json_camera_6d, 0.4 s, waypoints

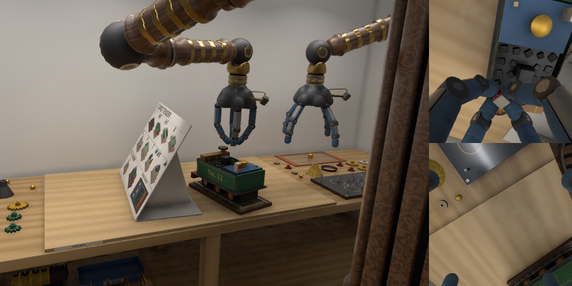R 330 -27 1289, -5 97 25, -79 12 -60, 195, tips 0 -107 179, 107 0 179, 0 107 179, -107 0 179. L 63 -12 1214, -5 97 25, 5 26 -97, 11, tips 0 15 178, 16 0 179, -1 -15 179, -17 1 178. Base. Camera 479, 5 -97 -25
{"right": {"position": [0.330, -0.027, 1.289], "rotation": [0.606, 0.228, -0.762, -0.794, 0.119, -0.596], "gripper": 0.195, "thumb": [0.000, -0.107, 0.179], "index": [0.107, 0.000, 0.179], "middle": [0.000, 0.107, 0.179], "ring": [-0.107, 0.000, 0.179]}, "left": {"position": [0.063, -0.012, 1.214], "rotation": [0.997, 0.035, 0.065, 0.054, 0.256, -0.965], "gripper": 0.011, "thumb": [0.000, 0.015, 0.178], "index": [0.016, 0.000, 0.179], "middle": [-0.001, -0.015, 0.179], "ring": [-0.017, 0.001, 0.178]}, "base": [0.000, 0.000, 0.000]}

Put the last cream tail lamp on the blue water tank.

{"right": {"position": [0.331, -0.027, 1.289], "rotation": [0.606, 0.228, -0.762, -0.794, 0.120, -0.596], "gripper": 0.195, "thumb": [0.000, -0.108, 0.178], "index": [0.107, 0.000, 0.179], "middle": [0.000, 0.107, 0.179], "ring": [-0.107, 0.000, 0.179]}, "left": {"position": [0.096, 0.000, 1.172], "rotation": [0.929, 0.135, -0.344, -0.367, 0.219, -0.904], "gripper": 0.000, "thumb": [0.000, 0.008, 0.174], "index": [0.004, 0.002, 0.172], "middle": [0.000, -0.004, 0.173], "ring": [-0.005, -0.001, 0.172]}, "base": [0.000, 0.000, 0.000]}
